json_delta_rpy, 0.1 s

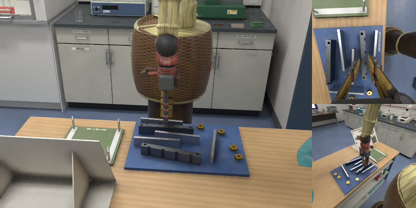R 109 -471 100, 1 0 -100, -22 98 0, 30. Base. Camera 407 -1542 749, -27 84 -48, 95 30 0

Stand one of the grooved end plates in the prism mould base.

{"arm": {"position": {"x": 0.0, "y": -0.4, "z": -8.4}}}
